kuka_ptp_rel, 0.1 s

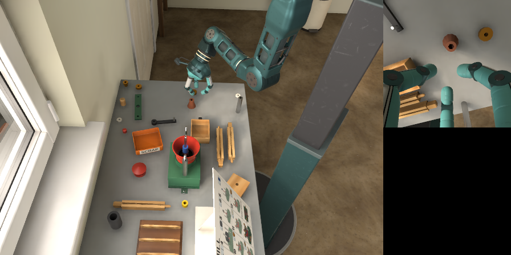R joints 21 -1 96 41 -97 88, 373 -35 120, 1 1 -100, -26 -97 -1, 33, tips 0 -25 152, 21 12 152, -21 12 153. Torso joints 831. Base. Camera -158 759 1042, 36 -52 -78, -80 -60 3

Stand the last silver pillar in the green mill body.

PTP_REL {A1 4.56, A2 -2.45, A3 3.35, A4 0.11, A5 -0.66, A6 0.34}
GRIP(33.7)
